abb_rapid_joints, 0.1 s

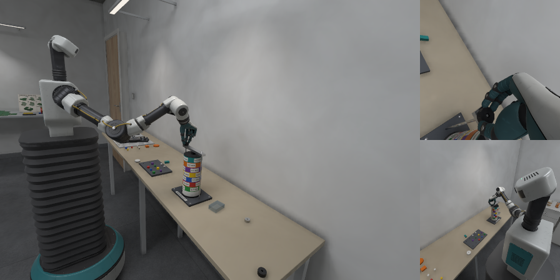R joints 47 48 74 63 -95 -36, 527 -511 294, 0 -1 -100, 86 51 -1, 21, tips 15 25 124, 24 60 124, 6 63 124, -9 40 59, -21 40 53. Torso joints 405. Base. Camera -40 -1459 609, 59 76 -26, 80 -60 7
MoveAbsJ [46.5,47.9,73.7,63.2,-95.5,-36.3], vmax, fine, tool0;
g_MoveTo 21.2;
Set_thumb [14.9,25.3,124.1];
Set_index [23.9,60.1,124.4];
Set_middle [5.6,62.8,124.2];
Set_ring [-9.5,39.9,58.5];
Set_little [-21.0,39.9,52.8];
Set_torso [404.6];
Set_base [0.0,0.0,0.0];

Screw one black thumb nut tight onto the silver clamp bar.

MoveAbsJ [41.0,49.4,81.1,59.6,-90.2,-21.3], vmax, fine, tool0;
g_MoveTo 5.9;
Set_thumb [16.9,48.3,117.1];
Set_index [21.9,52.1,121.4];
Set_middle [5.6,52.8,120.2];
Set_ring [-9.5,41.0,57.2];
Set_little [-21.0,40.9,51.5];
Set_base [0.0,0.1,0.0];
